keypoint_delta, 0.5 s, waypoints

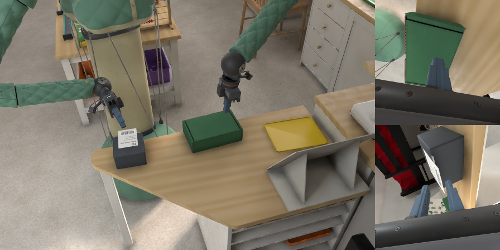R -317 975 1053, 50 29 -82, -6 95 30, 30. L 112 918 1051, -9 100 -3, 29 0 -96, 0. Camera 1068, -3 69 72, 100 5 0

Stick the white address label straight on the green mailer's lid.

R514514478500490499501492495 L500500500501500495499500503
